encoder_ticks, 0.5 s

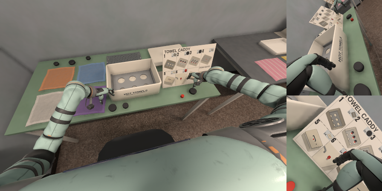R joints 14 74 -36 93 63 -38 40, 439 -459 911, 0 0 -100, 100 0 0, 76, tips 12 -6 104, 18 81 107, 3 85 105. L joints 18 28 -22 110 73 -91 8, 413 128 948, 0 0 -100, -57 82 0, 76, tips 13 6 105, 18 -81 107, 3 -85 105. Torso joints 375. Base. Camera 69 -17 1491, 50 -12 -86, -22 -97 0
2203,2890,1633,3106,2769,1610,2498,76,12,-6,104,18,81,107,3,85,105,2253,2364,1794,3295,2883,1016,2140,76,13,6,105,18,-81,107,3,-85,105,375,0,0,2048

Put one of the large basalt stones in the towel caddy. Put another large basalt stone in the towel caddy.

2208,2874,1578,2961,2895,1739,2274,76,13,-6,104,18,85,105,3,85,105,2274,2347,1778,3089,2999,1080,1769,76,13,6,105,18,-84,106,4,-85,105,375,0,0,2048
